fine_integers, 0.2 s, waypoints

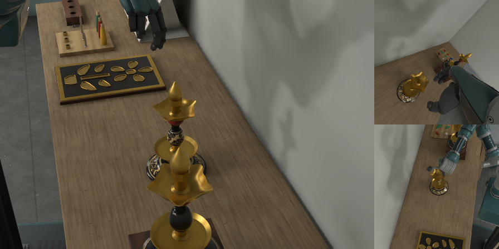R 407 -134 345, 1 -1 -100, 50 -86 1, 54, tips 14 12 125, 24 81 125, 7 82 125, -10 41 64, -21 40 58. Base. Camera 402 -1246 888, 7 81 -58, 100 -8 0
40736,-13429,34481,30183,8172,35,5413,1440,1243,12463,2404,8132,12540,667,8180,12482,-973,4052,6399,-2148,3971,5842,0,0,0

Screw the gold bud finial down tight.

38465,-11293,36435,30232,8198,-46,5413,1421,1245,12469,2402,8151,12541,664,8186,12478,-973,4051,6570,-2127,3975,5860,-1,0,-4
